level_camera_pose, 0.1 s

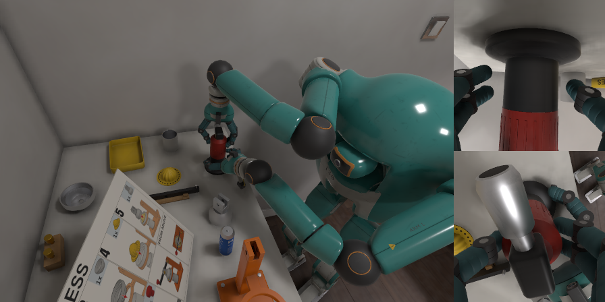R 2 548 636, 0 100 0, 100 0 -4, 44, tips 0 -30 144, 12 31 146, -12 32 146. L 7 626 632, -46 51 73, -85 -1 -53, 74, tips 0 46 145, 12 -45 147, -12 -45 147. Camera 666, 4 68 73, 100 -6 0
R500637409500600500600500496044t500500500i500500500m500500500 L502656408454551573415499447074t500500500i500500500m500500500

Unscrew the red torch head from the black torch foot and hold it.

R501637409500600500600500496029t500529489i500476493m500474493
